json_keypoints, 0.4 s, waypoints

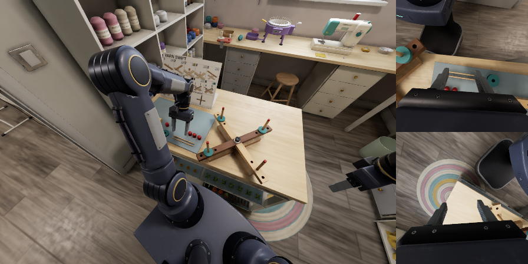R 406 -261 233, 0 0 -100, -77 64 0, 70. L 299 367 128, -40 -12 -91, -27 96 -1, 60. Base. Head 37 54. Camera 31 45 674, 47 36 -81, 61 -80 0
{"right": {"points": [405.8, -260.9, 352.5, 440.4, -289.9, 232.6, 371.6, -232.4, 232.4]}, "left": {"points": [346.4, 382.0, 237.6, 288.1, 405.5, 127.8, 309.9, 328.6, 128.9]}, "base": [0.0, 0.0, 0.000], "head": [0.651, 0.936]}

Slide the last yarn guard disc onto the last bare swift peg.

{"right": {"points": [405.8, -260.3, 352.6, 440.3, -289.4, 232.7, 371.5, -231.9, 232.5]}, "left": {"points": [337.3, 504.7, 169.0, 281.5, 533.6, 59.2, 296.2, 455.2, 60.1]}, "base": [0.1, -0.2, 0.000]}
